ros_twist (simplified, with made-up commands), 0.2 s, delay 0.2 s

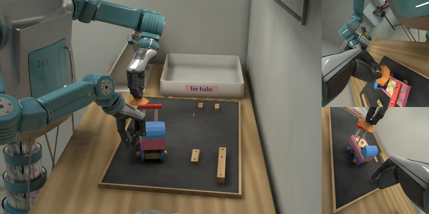R 432 -61 129, 0 0 -100, 57 82 0, 0, tips 15 37 125, 16 56 125, 6 44 74. L 381 104 217, 9 -1 -100, 3 100 -1, 2, tips 15 -37 124, 24 -55 125, 6 -54 126. Base. Camera 1045 -1313 791, -36 86 -37, 92 39 1

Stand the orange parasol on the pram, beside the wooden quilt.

right_twist: {linear: {x: 0.000, y: 0.000, z: 0.000}, angular: {x: 0.00, y: 0.00, z: 0.00}}
right_gripper: {position: 0.000}
right_thumb: {thumb_x: 0.000, thumb_y: 0.000, thumb_z: 0.000}
right_index: {index_x: 0.000, index_y: 0.000, index_z: 0.000}
right_middle: {middle_x: 0.000, middle_y: 0.000, middle_z: 0.000}
left_twist: {linear: {x: 0.005, y: 0.001, z: -0.006}, angular: {x: 0.00, y: 0.00, z: 0.00}}
left_gripper: {position: 0.000}
left_thumb: {thumb_x: 0.000, thumb_y: 0.000, thumb_z: 0.000}
left_index: {index_x: 0.000, index_y: 0.000, index_z: 0.000}
left_middle: {middle_x: 0.000, middle_y: 0.000, middle_z: 0.000}
cmd_vel: {linear: {x: 0.000, y: 0.000}, angular: {z: 0.00}}
